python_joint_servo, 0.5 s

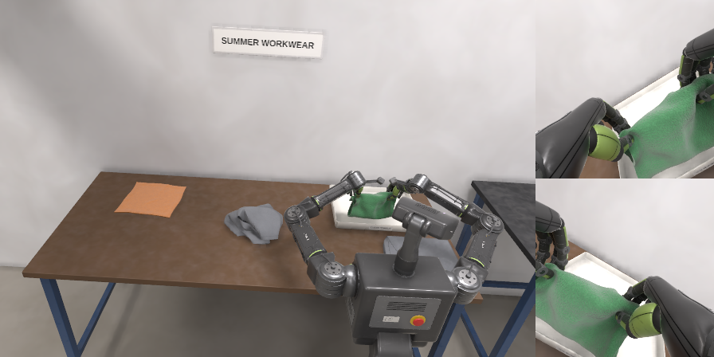R joints 102 39 -83 93 67 -68 60, 608 -126 158, 17 20 -97, 98 1 17, 1, tips 20 44 122, 24 61 126, 4 59 126, -13 52 121, -28 54 109. L joints 91 22 -67 88 52 -80 61, 611 24 165, 20 -19 -96, -97 5 -22, 4, tips 18 -42 123, 19 -63 127, 5 -60 127, -13 -51 121, -28 -53 109. Torso joints 239. Base. Camera -905 457 1154, 85 -1 -52, 2 -100 5
right.servo_j([1.774, 0.677, -1.442, 1.615, 1.166, -1.192, 1.047])
right.gripper.move(0.001)
right.move_thumb(0.020, 0.044, 0.122)
right.move_index(0.024, 0.061, 0.126)
right.move_middle(0.004, 0.059, 0.126)
right.move_ring(-0.013, 0.052, 0.121)
right.move_little(-0.028, 0.054, 0.109)
left.servo_j([1.593, 0.379, -1.171, 1.530, 0.901, -1.392, 1.059])
left.gripper.move(0.004)
left.move_thumb(0.018, -0.042, 0.123)
left.move_index(0.019, -0.063, 0.127)
left.move_middle(0.005, -0.060, 0.127)
left.move_ring(-0.013, -0.051, 0.121)
left.move_little(-0.028, -0.053, 0.109)
torso.move(0.239)
base.move(0.000, 0.000, 0.000)

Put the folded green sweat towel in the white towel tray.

right.servo_j([1.694, 0.693, -1.501, 1.639, 1.029, -1.065, 1.114])
right.gripper.move(0.000)
right.move_thumb(0.021, 0.077, 0.102)
right.move_index(0.020, 0.035, 0.115)
right.move_middle(0.005, 0.047, 0.120)
left.servo_j([1.499, 0.398, -1.216, 1.555, 0.773, -1.282, 1.099])
left.gripper.move(0.000)
left.move_thumb(0.020, -0.076, 0.103)
left.move_index(0.020, -0.034, 0.115)
left.move_middle(0.005, -0.044, 0.119)
left.move_ring(-0.013, -0.050, 0.121)
